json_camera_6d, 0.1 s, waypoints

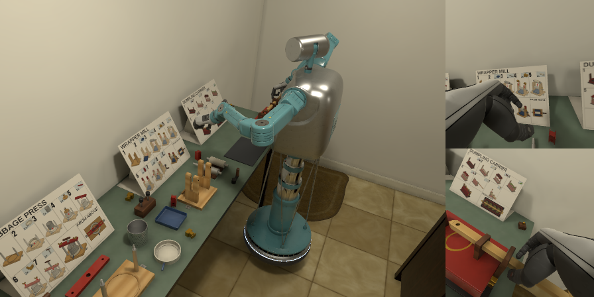R 376 -340 2336, -14 93 34, -88 -28 39, 14, tips 15 26 124, 15 68 125, 7 44 68. L -107 -107 1736, -9 43 90, 100 2 10, 26, tips 15 -19 124, 15 -75 125, 6 -44 74. Base. Camera 1175, 7 -82 -56
{"right": {"position": [0.376, -0.340, 2.336], "rotation": [-0.461, 0.244, -0.853, -0.877, -0.276, 0.394], "gripper": 0.014, "thumb": [0.015, 0.026, 0.124], "index": [0.015, 0.068, 0.125], "middle": [0.007, 0.044, 0.068]}, "left": {"position": [-0.107, -0.107, 1.736], "rotation": [-0.026, -0.902, 0.432, 0.995, 0.018, 0.097], "gripper": 0.026, "thumb": [0.015, -0.019, 0.124], "index": [0.015, -0.075, 0.125], "middle": [0.006, -0.044, 0.074]}, "base": [0.000, 0.000, 0.000]}

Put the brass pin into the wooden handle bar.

{"right": {"position": [0.378, -0.352, 2.330], "rotation": [-0.461, 0.244, -0.853, -0.877, -0.276, 0.394], "gripper": 0.013, "thumb": [0.015, 0.028, 0.124], "index": [0.015, 0.066, 0.125], "middle": [0.006, 0.044, 0.072]}, "left": {"position": [-0.107, -0.107, 1.737], "rotation": [-0.024, -0.901, 0.433, 0.995, 0.019, 0.095], "gripper": 0.025, "thumb": [0.015, -0.019, 0.124], "index": [0.015, -0.075, 0.125], "middle": [0.006, -0.044, 0.075]}, "base": [0.000, -0.001, 0.000]}
